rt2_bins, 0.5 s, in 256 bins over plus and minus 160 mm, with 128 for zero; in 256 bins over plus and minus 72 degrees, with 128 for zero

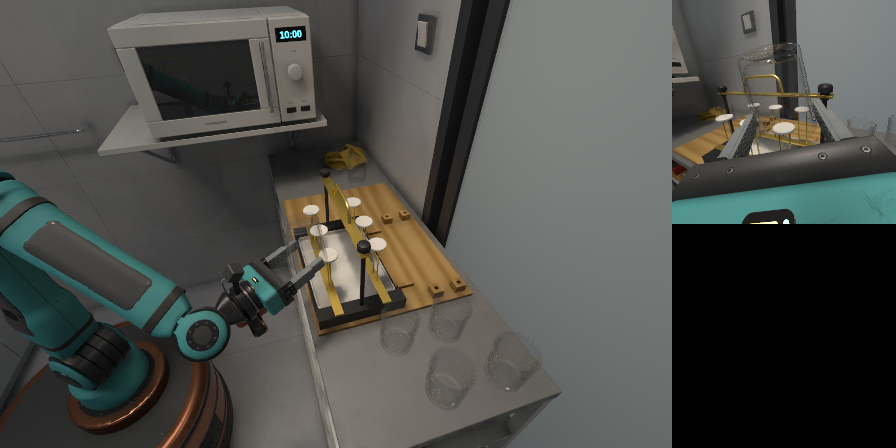R 587 -307 986, 97 19 15, 16 -97 16, 78. Base. Camera 421 -724 1420, 39 67 -63, 85 -52 -3

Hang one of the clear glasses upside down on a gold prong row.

0 164 138 117 138 128 131 98 128 128 128
